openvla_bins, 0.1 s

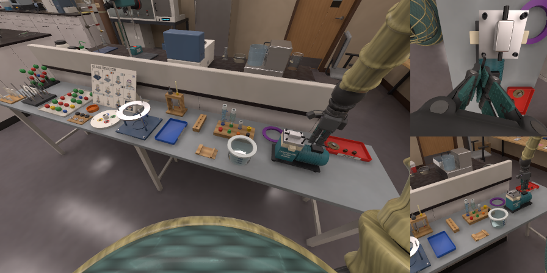R 495 17 657, 6 72 69, 60 -58 55, 4. Base. Head 0 46. Camera 691, 0 -70 -72

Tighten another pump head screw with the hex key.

122 130 126 128 158 159 0 128 128 128 128 128
